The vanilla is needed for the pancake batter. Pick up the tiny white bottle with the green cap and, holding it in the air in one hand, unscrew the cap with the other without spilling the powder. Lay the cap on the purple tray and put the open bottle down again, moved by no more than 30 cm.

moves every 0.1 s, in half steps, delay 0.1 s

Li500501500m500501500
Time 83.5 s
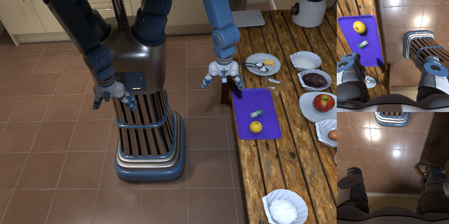C550 R435692426500600500600500497115t500428616i515570617m485570617e396590473 L537698451500600500400500504114t500572616i515429617m485429617e511583492

L508500501500488500500t500495500i500506500m500506500
L518500503500472500500t500488500i500512500m500512500
L532502504500454500500t500488500i500511500m500511500
L540502505500440500500t500490499i500511499m500511499
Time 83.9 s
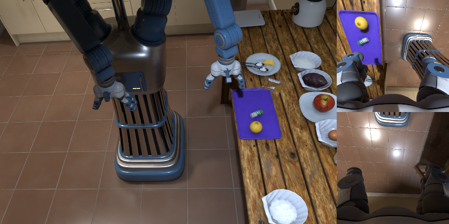C550 R435692426500600500600500497115t500428616i515570617m485570617e396590473 L540698451500600500401500489104t500565617i515438618m485438618e512584491

L547502507500432500500t500490499i500511499m500511499
L548502505500430500500t500489500i500511500m500511500
L546502505500430500500t500488500i500512500m500512500
L546502505500432500500t500488500i500512500m500512500
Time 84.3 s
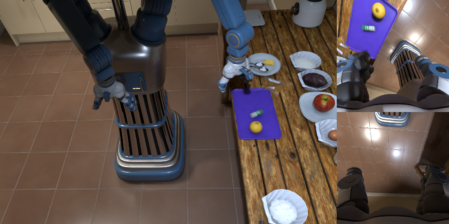C550 R435692426500600500600500497115t500428616i515570617m485570617e396590473 L551699452500600500423500436076t500551616i515452617m485452617e513587487

L547502507500432500500t500488500i500512500m500512500
L547502507500432500500t500488500i500512500m500512500
L546502505500430498500t500488500i500512500m500512500
L546502505500430498500t500497499i500502499m500502499
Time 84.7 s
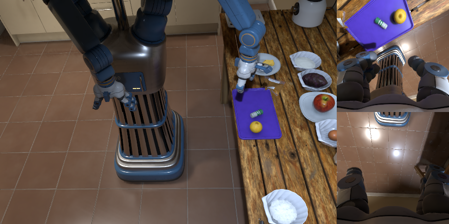C550 R435692426500600500600500497115t500428616i515570617m485570617e396590473 L561699453500600500466500406050t500537616i515465618m485465618e515591483

L547502507500432500500t500490497i500508498m500508498
L547502507500432500500t500495500i500504500m500504500
L542502505500436500500t500493498i500505499m500505499
L536502503500446500500t500487496i500511497m500511497
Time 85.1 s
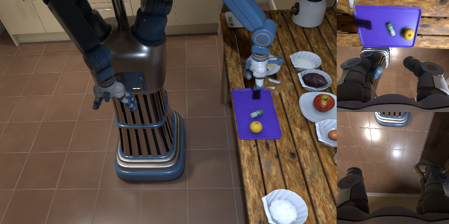C550 R435692426500600500600500497115t500428616i515570617m485570617e396590473 L570700454500600500511500401039t500531615i515469617m485469617e516595479

L528502504500456500500t500499500i500501500m500501500
L522500504500468500500t500495499i500504499m500504499
L512500501500482500500t500506503i500496502m500496502
L504500502
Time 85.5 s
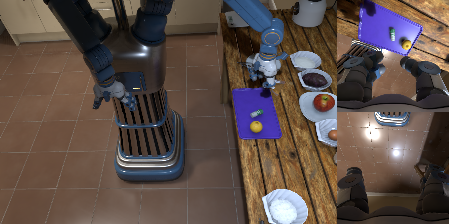C550 R435692426500600500600500497115t500428616i515570617m485570617e396590473 L576700455499600500540500409029t500525614i515474616m485474616e518600476

hold
L500498502500500498500
hold
L500500500
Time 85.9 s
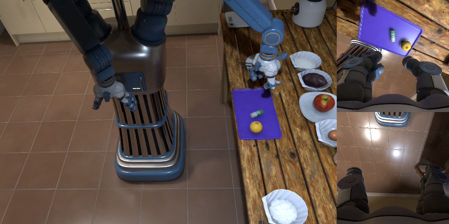C550 R435692426500600500600500497115t500428616i515570617m485570617e396590473 L576700455500600500541500409036t500530616i515471617m485471617e518600476

R500502502 L500504500
R500512502e500512500 L500514500e504512504
R500526500e500528500 L500526500e502526506
R500538500e500540500 L500536502e500538502
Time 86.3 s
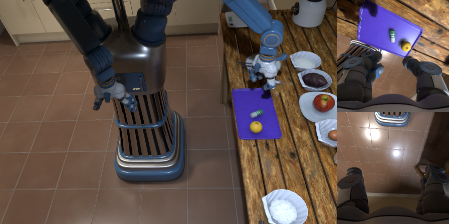C550 R435695426500600500600500497115t500428616i515570617m485570617e396593473 L576704455500600500541500409037t500530616i515471617m485471617e519603476

R500546500e500544498 L500546500e502544498
R500550500e502544498 L500550500e504546498
R500548502e502544498 L500548500e502544498
R500542502e500542500 L500542500e500542498
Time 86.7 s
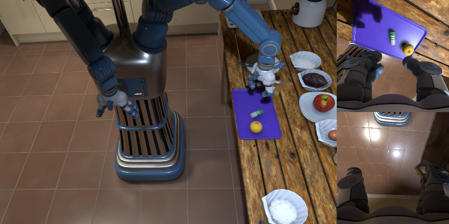C550 R436706426500600500600500497115t500428616i515570617m485570617e397603473 L577714455500600500541500409037t500530616i515471617m485471617e519612476

R500540500e500540500 L498540502e500540500
R500536500e500538502 L500536500e500538502
R500536502e498538502 L500536500e500540500
R500538502e498540502 L500538502e500540500
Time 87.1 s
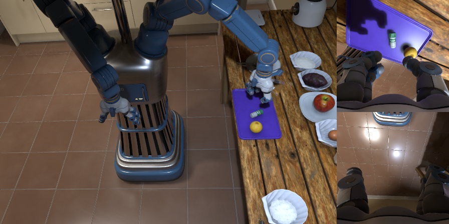C550 R436713426500600500600500497115t500428616i515570617m485570617e397610473 L576722455500600500541500409037t500530616i515471617m485471617e519619476

R498542500e500542500 L500540502e500542500
R500542500e500542500 L500542500e500542500
R500540500e500542500 L500542500e500542500
R500540500e500542500 L500540500e500542500
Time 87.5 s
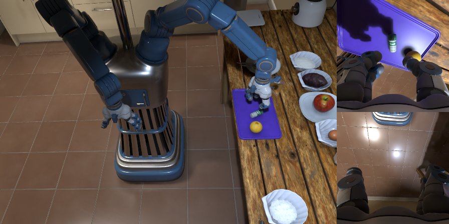C550 R436723426500600500600500497115t500428616i515570617m485570617e397619473 L576731455500600500541500409037t500530616i515471617m485471617e519628476

R500536500e498540502 L500536502e498540500
R500528502e496536504 L500528500e496534504
R500516502e496522504 L498516500e498522504
Le500508502
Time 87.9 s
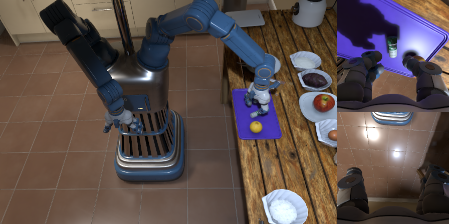C550 R435730426500600500600500497115t500428616i515570617m485570617e396629473 L576739455500600500541500409037t500530616i515471617m485471617e518638477

hold
R500500500
hold
hold
L502518502
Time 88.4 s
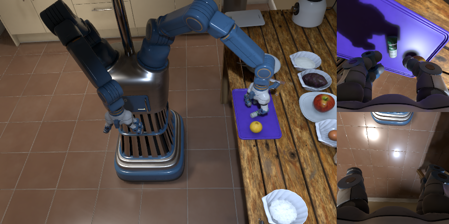C550 R435730426500600500600500497115t500428616i515570617m485570617e396629473 L576738455500600500541500409037t500530616i515471617m485471617e518638477

L504536502
L504542500
L502538500498500500500
L500532500
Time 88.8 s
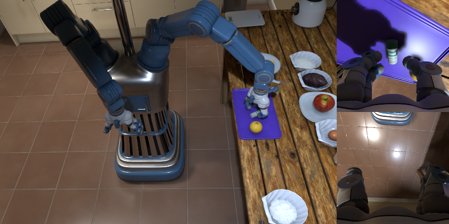C550 R436730426500600500600500497115t500428616i515570617m485570617e396629473 L577747455500600500541500409037t500530616i515471617m485471617e521642475

L502526502
L500518500
L500512500
L500506500
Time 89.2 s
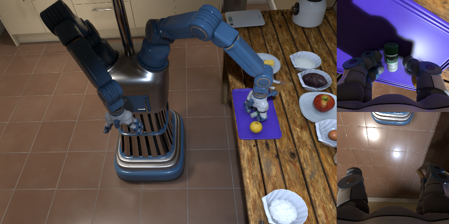C550 R435730426500600500600500497115t500428616i515570617m485570617e396629473 L577751455500600500541500409037t500530616i515471617m485471617e523645474

hold
Lt500497500i500503500m500503500
Lt500495500i500505500m500505500
Lt500495500
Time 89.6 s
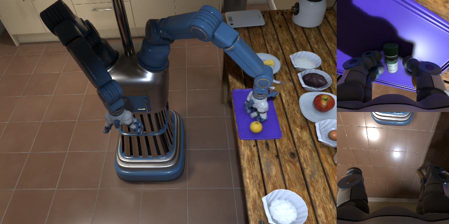C550 R435730426500600500600500497115t500428616i515570617m485570617e396629473 L577751455500600499541499409033t500528616i515472617m485472617e523645474

Lt500495500i500505500m500505500
Lt500495500i500505500m500505500
Lt500495500i500505500m500505500
Lt500494500i500505500m500505500
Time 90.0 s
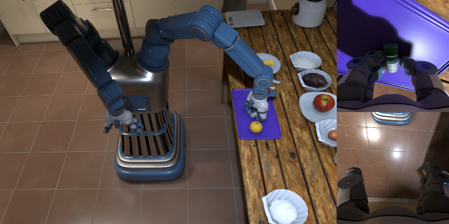C550 R435730426500600500600500497115t500428616i515570617m485570617e396629473 L577751455500600499541499409022t500523616i515478618m485478618e523645474

Lt500494500i500505500m500505500
Lt500496500i500506500m500506500
Lt500497499i500502499m500502499
Lt500494496i500505497m500505497
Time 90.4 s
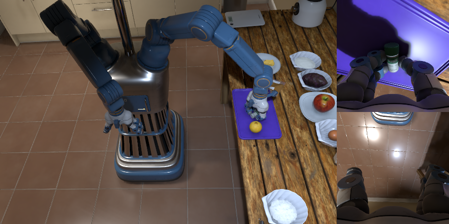C550 R435730426500600500600500497115t500428616i515570617m485570617e396629473 L577751455500600499541499409017t500520617i515480618m485480619e523645474

R500500500 Lt500490493i500507495m500508495
Lt500490494i500508496
Lt500490495i500508496m500509496
Lt500490495
